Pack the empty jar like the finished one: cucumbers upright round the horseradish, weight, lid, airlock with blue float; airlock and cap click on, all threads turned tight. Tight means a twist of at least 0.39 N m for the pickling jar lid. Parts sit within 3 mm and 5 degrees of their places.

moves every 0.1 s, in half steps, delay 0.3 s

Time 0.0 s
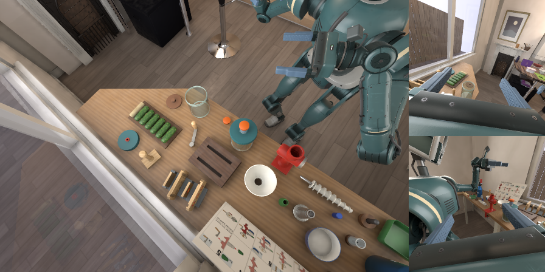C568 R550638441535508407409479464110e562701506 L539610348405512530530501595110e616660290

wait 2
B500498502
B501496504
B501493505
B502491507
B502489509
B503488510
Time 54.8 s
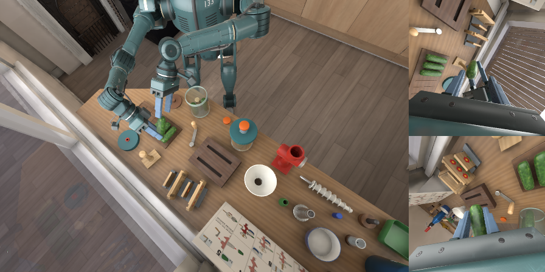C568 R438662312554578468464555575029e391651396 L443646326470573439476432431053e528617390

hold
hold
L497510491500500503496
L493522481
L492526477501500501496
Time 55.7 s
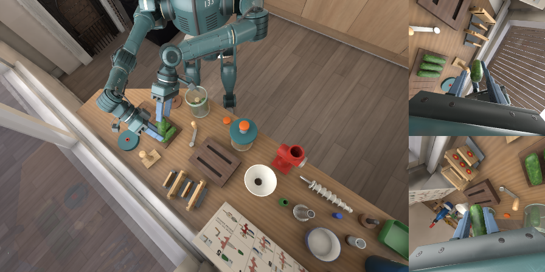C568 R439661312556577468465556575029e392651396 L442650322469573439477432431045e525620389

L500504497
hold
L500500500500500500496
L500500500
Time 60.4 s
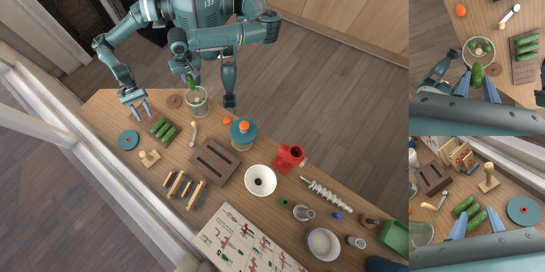C568 R407687345525571434407500464044e347666440 L463666376497600508406500466028e537623388

L503520500501500499500
L503542500502500496500e503512497
R500500500 L501556499
L500558500
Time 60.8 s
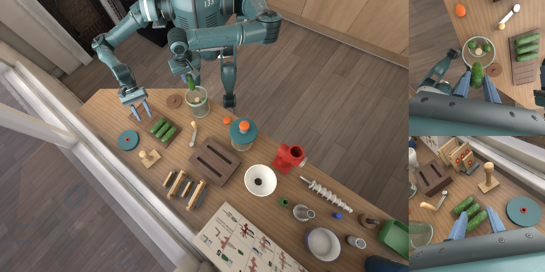C568 R407687345525571434406500465044e347666440 L463667376497600509406500466028e537623388

L499560501
L500558500
L500558500
L500558500
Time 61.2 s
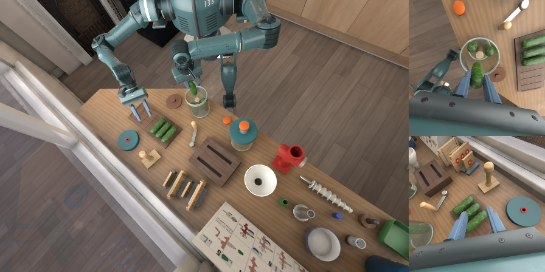C568 R407687345525571434406500465044e347666440 L463680376499600509406502466028e537628386

L500558500
L500556500
L500550500
L500542500
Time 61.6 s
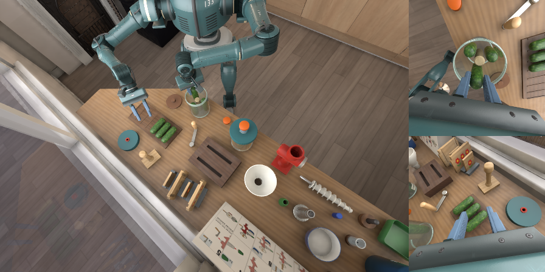C568 R407687345525571434406500465044e347666440 L463692376499600509406502466028e537634385

L500524500
hold
hold
hold
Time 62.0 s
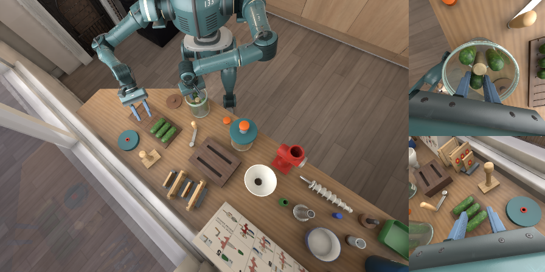C568 R407687345525571434406500465044e347666440 L463701376499600509406502466028e537639385

L500500500
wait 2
L500500503
L498502504501498501500
L500504503
L500504500500500500510
R503508500500512500500 L500504500500500500505
R504514502500524500500
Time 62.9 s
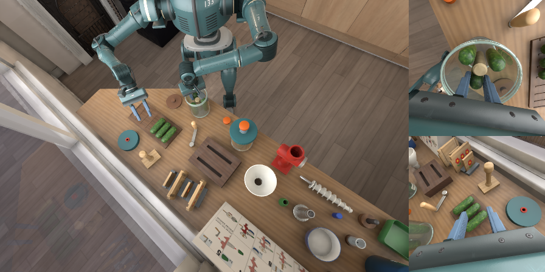C568 R407687345525571434406500465044e347666440 L463702376498600509406501465028e537639385

R507518502500532500500
R508520500501536501497
R508522500501538501500
R507520502501538501500 L500496500
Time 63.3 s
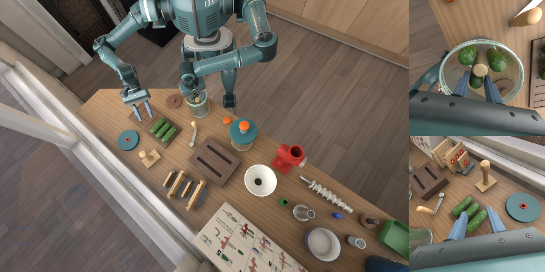C568 R407689345515571431402500479044e349668438 L463702376498600509406501465033e537639385

R507520504500536500500 L500482500
R507520504500536500500 L500466500
R507522504501538501500 L500452500
R508522503501538501497 L501440499
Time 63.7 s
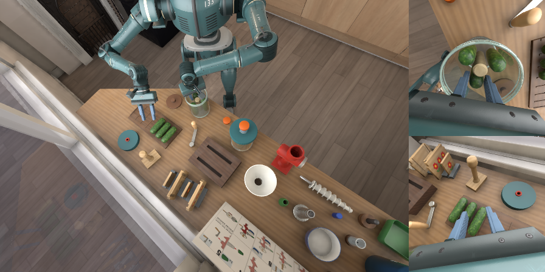C568 R409693346496571430400500507041e355674431 L463701376498600509406502465033e538639385

R510522504501538501500 L500424497499498501500
R508520506501538501500e533500463 L499414490496496501503
R508520506500538500500e528482460 L499428476489486505500
R506518506499536501500e526476461 L498450460483478511504
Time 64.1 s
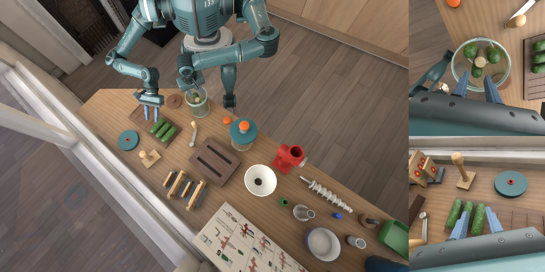C568 R411698346476572434406500534038e363679424 L463688376497600509407501464033e538633386

R506518506501532501500e525482465 L498462452480474514500
R506514503500526500500e522482471 L497464450480474514500
R503508503500516500500 L498466452480472514500
R501502501 L498466452479472512504
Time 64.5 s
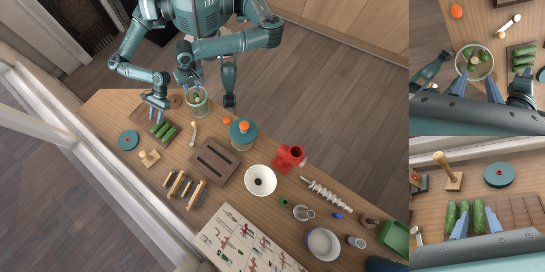C568 R412702348460572443418500558038e369675416 L463675369491600497413490452039e541626387

L498466452479472512500
L500466450480472514503
L501466449480474514500
L500464450479474512500
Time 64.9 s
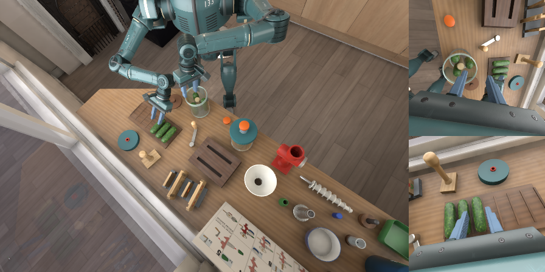C568 R413703348456572446423500563038e370674413 L462668358484596479426474438043e543622389

L498464452479472512500
L498466452479472512504
L501466452479474512500
L503464451478474515503
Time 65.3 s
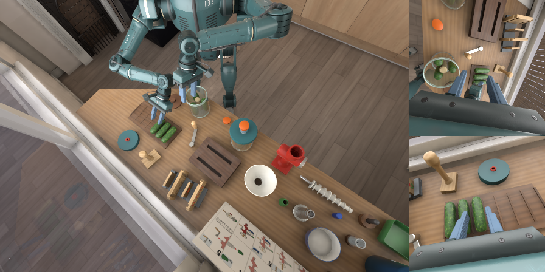C568 R413703348456572446422500563038e370674413 L462660348481590461443457430046e544619390

L503464451478472515500e496480507
L502464453479474512500
L501468460481478509500
R500500500 L502476468486482508500
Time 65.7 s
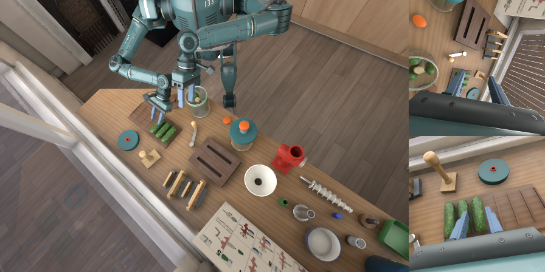C568 R413703348456572446422500563038e370674413 L463653337482580443463441428053e544616391

L502486482491488505500
hold
hold
hold
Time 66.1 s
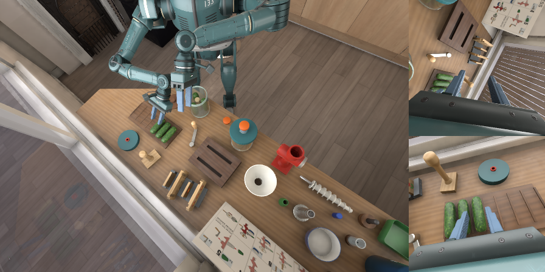C568 R413703348456572446422500563038e370674413 L463647330486573433476432431053e541614392

R492512491500506500500e502494496
R483524483500512500497e503488492
R481528480500514500500e502484490
R482526481501510499500e500482492
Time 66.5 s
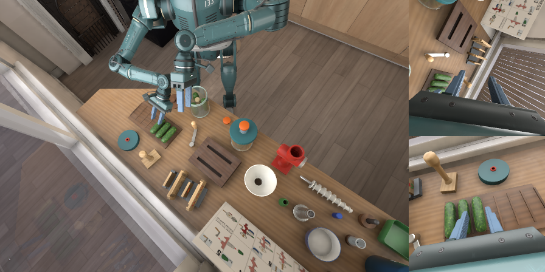C568 R412704347455572447423500564038e371673413 L463647330486573433476431431053e541614392

R483522485500506500500e500486494
R485518490e494488500
R488516490e493490501
R489514491e493490501
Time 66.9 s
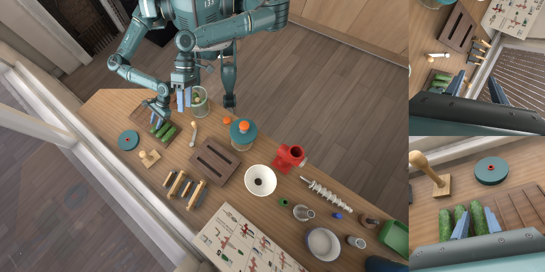C568 R408710343451572451429499570035e371670411 L463647330486573433476432431053e541614392

R489514491
R490512493
hold
R499502499
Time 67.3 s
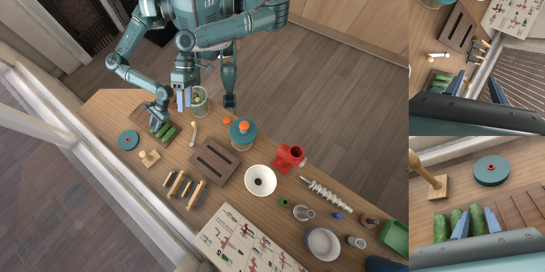C568 R406713341451572451429500570035e370668411 L463647330486573433476432431053e541614392

hold
R500500500499500499496
hold
R500500500500500500496
hold
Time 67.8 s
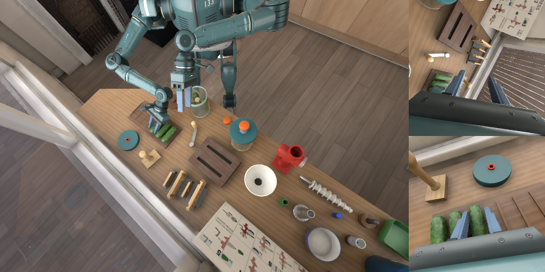C568 R405714341451572451429500570034e370669412 L463647330486573433476432431053e541614392

hold
hold
R500500500500500500496
hold
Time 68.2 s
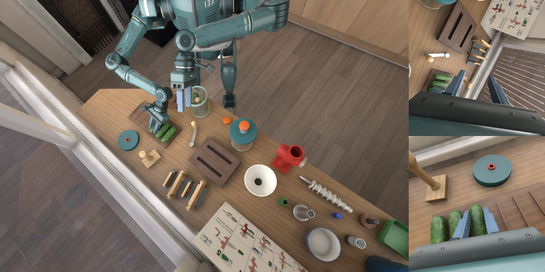C568 R405714341451572450429500570029e370669412 L463647330486573433476432431053e541614392

hold
R501478499e496480496
R503454497500500497500e495460491
R507440493499502490500e492458494
R513438488499504482500
R520446481498504472500
R527456477498506466500
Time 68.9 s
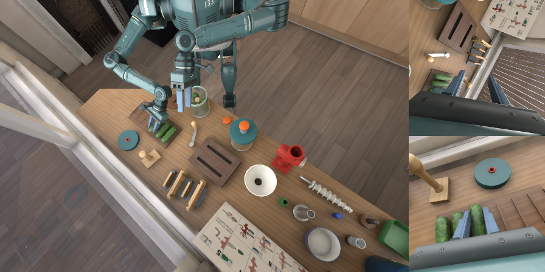C568 R406708340452573450429501570029e369662410 L463647330486573433476432431053e541614392

R530462474495506463500
R532464472497506462500 L497498500
R532466472497506462500 L482494501
R532466472495506463500 L459486503
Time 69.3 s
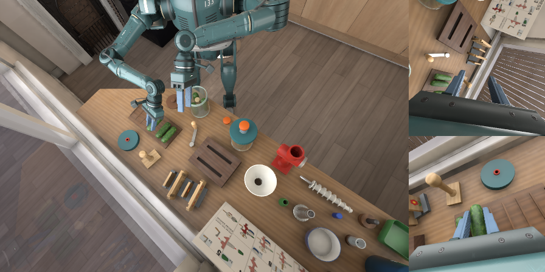C568 R410697336467581451433517572029e369660410 L463647330486573433476432431053e541614392

R530464474494506462500 L435478507
R530464474495506460500 L421474507
R530464474497506462500 L421486498
R532464472495506463500 L437500489500500500500
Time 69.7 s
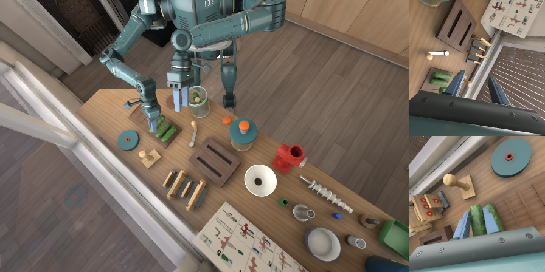C568 R417689331488586450444536574029e369659409 L457645330486573433476432431053e534613392

R532462472495506463500 L459514481
R530462474497506462500 L481520480
R529460472497506462500 L495516486
R530460471495506463500
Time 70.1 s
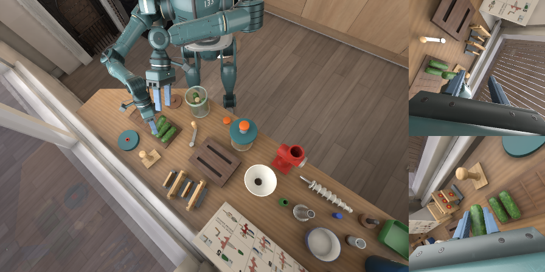C568 R424681325511584448460552575029e371660408 L442643329486573433476432431053e519614392

R532460472495506463500 L500500500
R530460474497506462500
R529460472497506462500
R527460474495506463500
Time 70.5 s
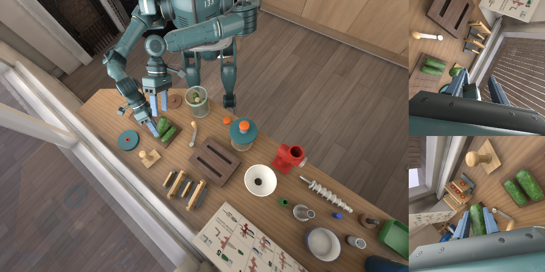C568 R430673319532577445479562575029e374661407 L441646327486573433476432431053e518615392

R525464477495504469500
R520470481498504474500
R512484489499502484500
R503494497
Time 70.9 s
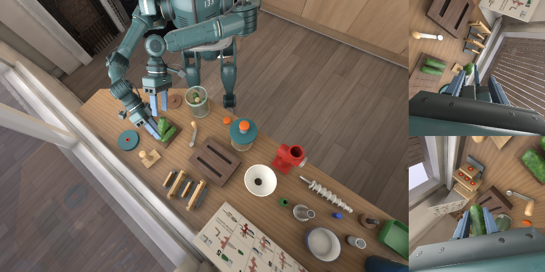C568 R437664314549565442500567574029e377663405 L441646327486573433476432431053e518615392

hold
hold
hold
L499512490501500501496
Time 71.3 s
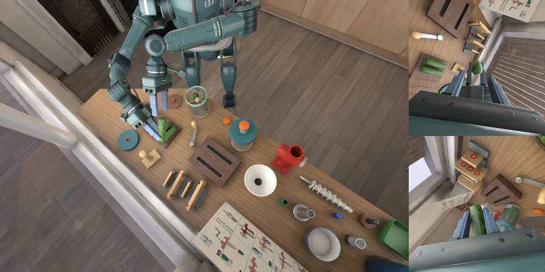C568 R439661312555559441507567574029e378663405 L441646327486573433476432431053e518615392

R500500500 L496522482501502501500
L495528477500502500496
L495524477499500501496
L493520481500500500496
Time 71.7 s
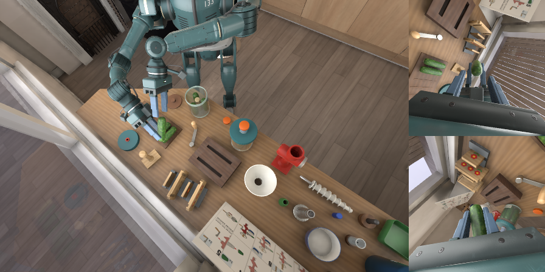C568 R439661312555559441507567574029e378663405 L440648325485573433476432431049e517617391

L493518484500500500496
L497510491500500500496
L500504497500500500496
hold
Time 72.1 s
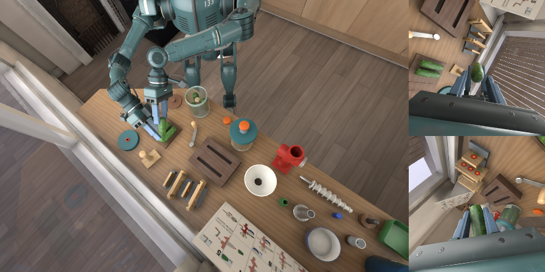C568 R439661312555560441507567574029e378663405 L439653321485573433476432431041e515620390

L500500500500500500496
L500500500
L500500500500500500496
hold
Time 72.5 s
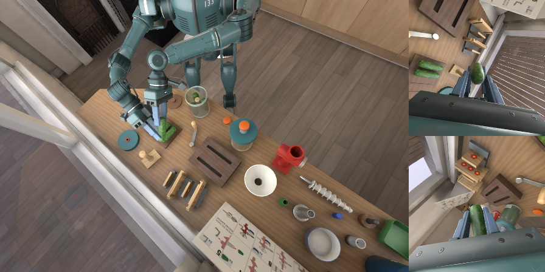C568 R439661312555560441507567574029e378663405 L439653321485573433476432431033e514620390

L500500500500500500496
hold
L500500500500500500496
hold
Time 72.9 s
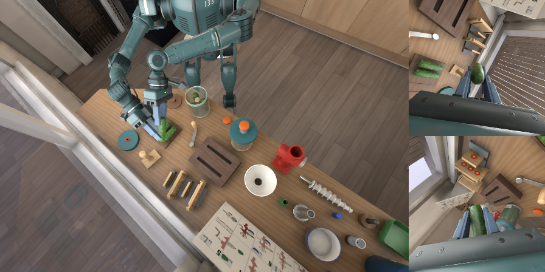C568 R439661312555559441507567574029e378663405 L439653321485573433476432431029e514620390

hold
R500500500500502500516
hold
R500500500500500500500
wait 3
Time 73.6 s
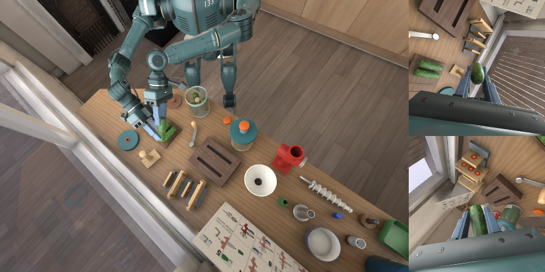C568 R439661312554559441507567574042e378663405 L439653321485573433476432431029e514620390

R490496504
R471492511
R457494519497496506500 L503492509
R454502524491488514500 L508482520500502500500
R465510525488480522500 L515480533504508496500
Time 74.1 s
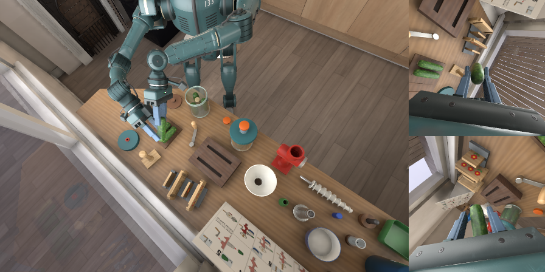C568 R437661312554559441507567574044e376663406 L439653321485573433476432431029e514620390

R477516525487478527500 L522490540510516490500
R484520524487478527500 L524502543514520486500
R483520522487478527500 L527512543515524483500
R484520521487478527500 L527516543516526482500
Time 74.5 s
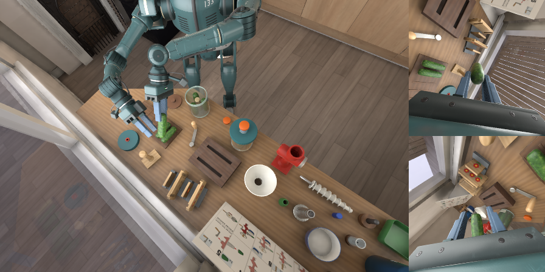C568 R429662317553562442491572569044e370663410 L441650326484575436472434430029e520617390

R485520522487478527500 L529518542517526483500
R485520522485478528500 L527520540517526483500
R483520522485478528500 L527518540517526483500
R483518522487478527500 L527518543516526482500
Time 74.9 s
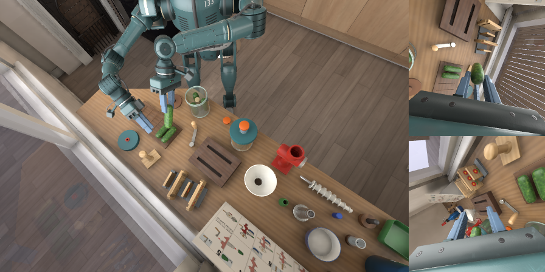C568 R425666322549566443466575557044e366664414 L447653335483584448452447431029e527617390

R484518521487478527500 L529518542516526482500
R484518521487476527500 L529518542517526481500
R484520521487476527500 L532516542519524482500
R483520522487478527500 L530516543517524483500
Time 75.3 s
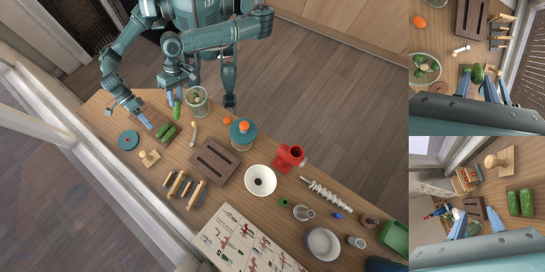C568 R422670327545569443443571542044e361664418 L453657344485591462433462436029e532618389

R483518522485478528500 L529516542517526483500e513498502
R484518521485478528500 L530516540516526482500
R484518521487478527500 L532514542516526482500
R484518521487478527500 L529514539515524483500
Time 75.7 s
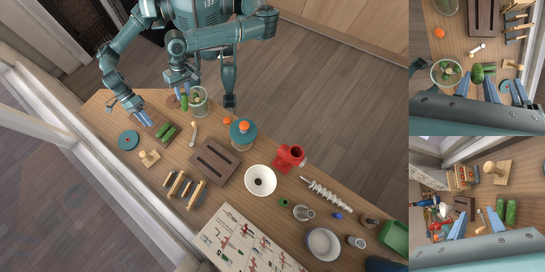C568 R418674331540572443424561523044e357664422 L460661353491597477418480447029e535619389

R484518521487478527500 L525512532514520486500
R483518522487478527500 L515508522510514490500
R484518521487478527500 L507504510
R484518521485478528500
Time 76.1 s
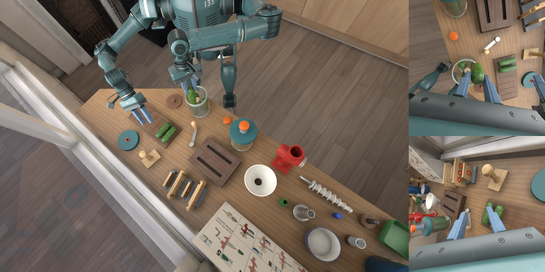C568 R414678336535573441411545504044e354664427 L466664362500599489408496462029e537619389

R484518521485478528500
R484518521487476527500
R484518521487478527500
R484516518487480524500
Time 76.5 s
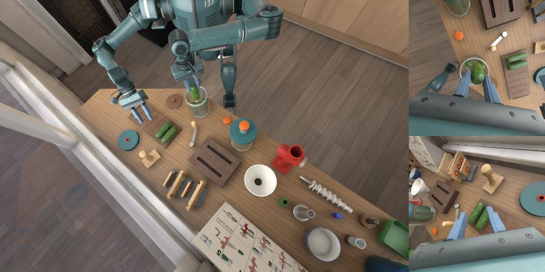C568 R411682340529573438405526485044e350664433 L467665364503600492406500466029e537620389

R485512517488482520500
R491510511493488515500
hold
R500500500499498501500
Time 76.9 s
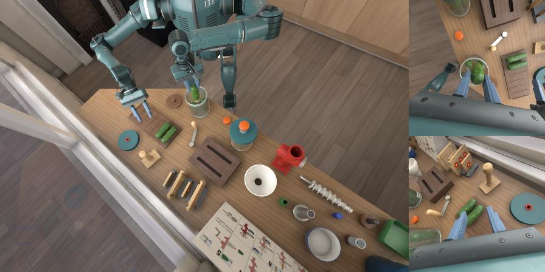C568 R407686344526571435405505468044e347663439 L467665364503600492406500465029e537620389

hold
hold
L501520499501498499500
R500500500 L504542496500496497500
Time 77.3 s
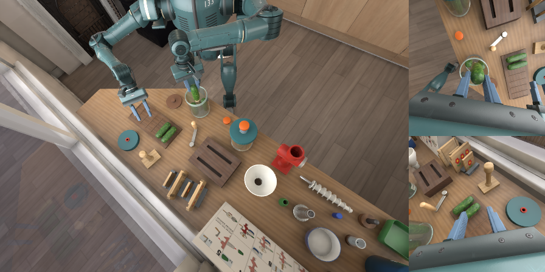C568 R407687345525571434407500464044e346663440 L467665364503600492406500465029e537620389

L504548496
L501538499
L500530500
L500526500
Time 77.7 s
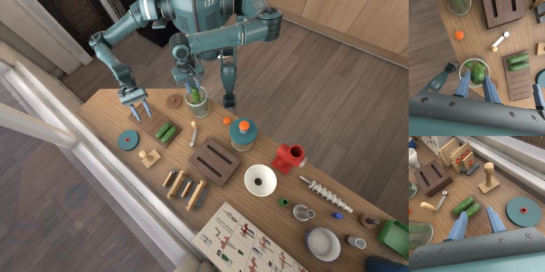C568 R407687345525570434407500464044e346663440 L468670363504600492407501464029e537622388

L500522500
L500524500
L500532500
L501542499
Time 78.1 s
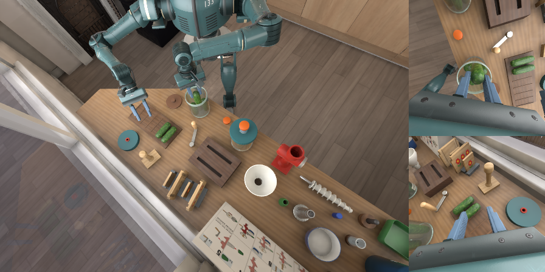C568 R407687345525570434407500464044e346663440 L468677363504600492407501464029e538625387

L501552499
L500556500
L500552500
L500542500
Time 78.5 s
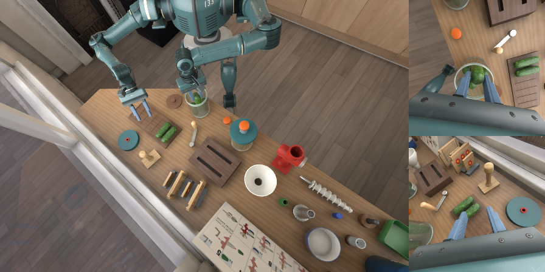C568 R407687345525570434407500464044e346663440 L468685363504600492407501464029e538630386

L500526500
hold
hold
hold
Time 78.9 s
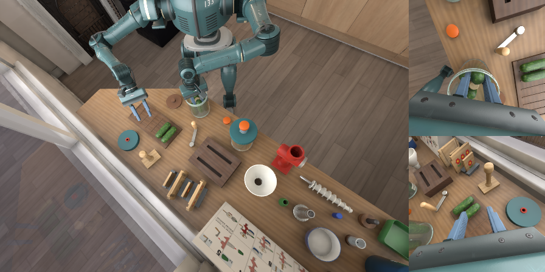C568 R407687345525570434407500464044e346663440 L468695363504600492407501464029e538634385

hold
L500498500503500500500
R500502500500502500500 L500500503503500500510
R506508497501512501500 L500500503501500499505
R513514496503524500497 L500500500
R517518495500532500500 L501500499500500500500
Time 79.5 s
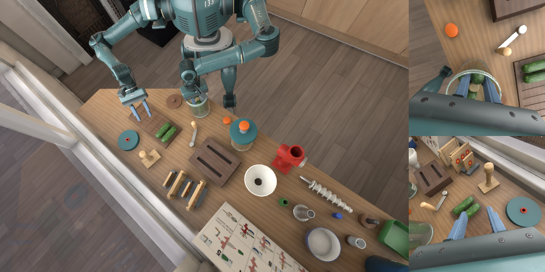C568 R407687345525570434407500464044e346663440 L468695363504600493407501464029e538634385

R517520492500536500500
R519522493501538501500 L500500500
R517522495501538501500e532516455 L500498500
R517522495500538500500e536518457 L500484500
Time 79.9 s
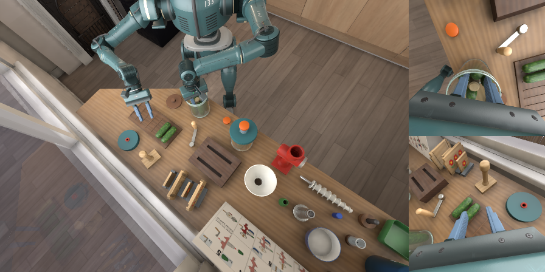C568 R409690344513571430402500482041e350667434 L468695363505600493407502464034e538634385

R517520495500538500497 L500468500
R518522496501536501500 L500454500
R518520496501536501500 L499446499499498501500
R518520496501538501500e549514456 L495436489496492507500
